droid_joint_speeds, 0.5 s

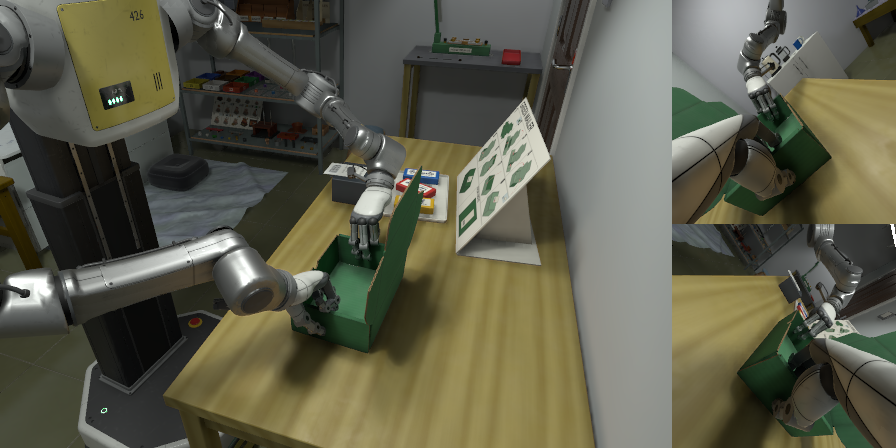R joints 35 45 -58 107 66 -38 -49, 585 -94 799, 38 15 -91, -10 99 12, 20, tips 16 36 132, 26 72 135, 7 71 134, -11 44 66. L joints 29 46 -44 103 87 -49 -56, 570 141 801, 15 -22 -96, -2 97 -23, 3, tips 17 -42 133, 26 -61 135, 2 -61 135, -11 -47 60. Torso joints 768. Base. Camera 875 -633 1403, -37 76 -54, 90 44 0

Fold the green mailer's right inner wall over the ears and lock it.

[0.01, 0.04, 0.01, -0.03, 0.27, 0.10, -0.24, 0.97, 0.001, 0.018, -0.006, -0.001, -0.012, -0.002, -0.001, -0.013, -0.003, 0.000, 0.001, -0.002, 0.00, 0.00, 0.00, 0.00, 0.00, 0.00, 0.00, 1.00, 0.000, 0.000, 0.000, 0.000, 0.000, 0.000, 0.000, 0.000, 0.000, 0.000, 0.000, 0.000, 0.000, 0.000, 0.000, 0.000]
